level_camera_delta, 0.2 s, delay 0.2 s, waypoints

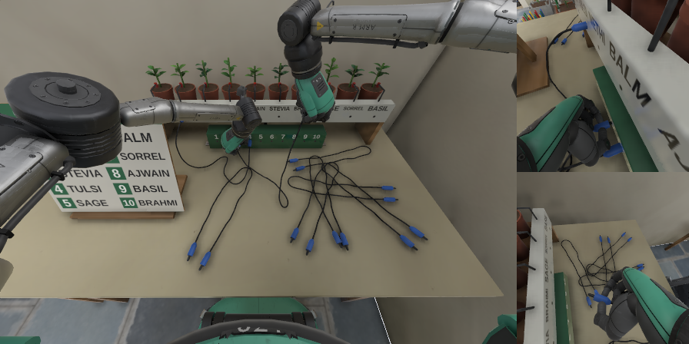R 134 274 434, -11 88 47, 73 39 -56, 2, tips 18 34 106, 18 57 108, 6 44 63, -10 42 56, -22 41 51. L -69 457 512, 29 86 41, 95 -32 1, 0, tips 17 -38 105, 18 -61 107, 7 -45 62, -10 -43 56, -22 -41 51. Base. Head 0 43. Camera 490, 0 77 64, 100 0 0

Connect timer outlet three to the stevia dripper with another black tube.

R500501501500500500498t501505498i501493496m500500500r500500500l500500500 L502499509500500500499t504481488i504521486m500500500r500500500l500500500 B500500500
